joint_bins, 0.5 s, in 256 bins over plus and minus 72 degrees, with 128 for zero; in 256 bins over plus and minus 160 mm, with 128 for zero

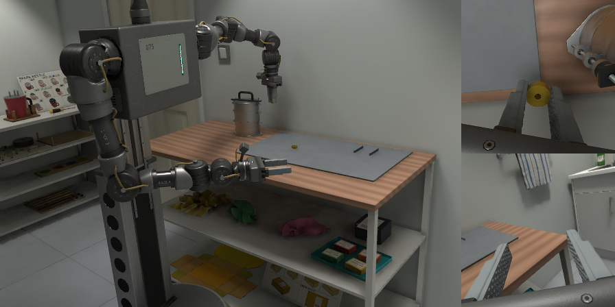R joints -1 -5 -46 91 9 -3 -4, 476 137 933, 80 61 0, 61 -80 0, 64. L joints 76 114 -100 71 -70 12 112, 71 812 986, 0 0 -100, -89 45 0, 24. Torso joints 831. Base. Camera 1097 -1074 1438, -54 78 -32, 83 55 -7

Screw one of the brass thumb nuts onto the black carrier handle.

128 128 128 128 128 128 128 148 108 143 140 131 129 142 189 26 127 128 128 128
